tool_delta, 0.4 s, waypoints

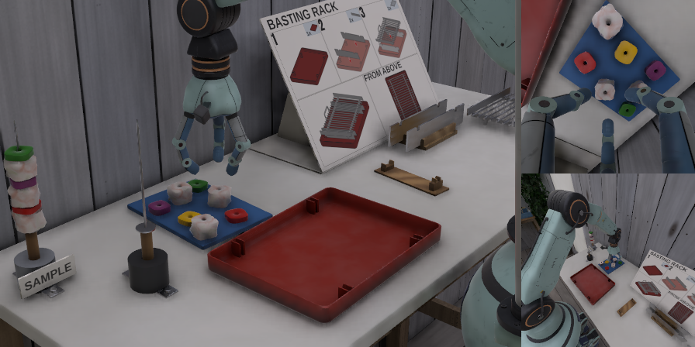R -82 531 1215, 0 100 0, -80 0 60, 53, tips 0 -34 147, 30 17 147, -30 17 147. Base. Camera 618, -1 41 91, 100 1 0

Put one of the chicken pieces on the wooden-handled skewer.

R496495553500500500499t500500500i500500500m500500500 B500500500
